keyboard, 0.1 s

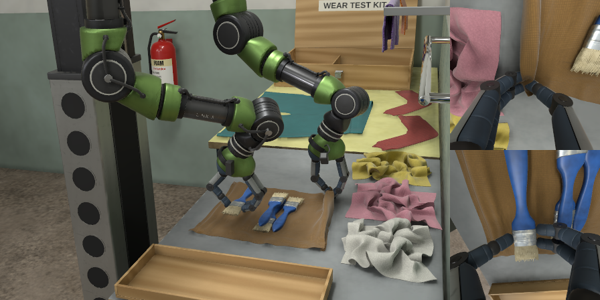R 1 567 1175, -1 100 1, 93 2 -37, 31, tips 0 -25 129, 12 23 130, -12 23 130. L 242 580 1279, 13 99 -4, -94 14 32, 0, tips 0 6 146, 12 -4 147, -12 -6 147. Base. Camera 1405, -2 34 94, 100 5 0

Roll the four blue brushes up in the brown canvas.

R> d7 r1 s1 x15
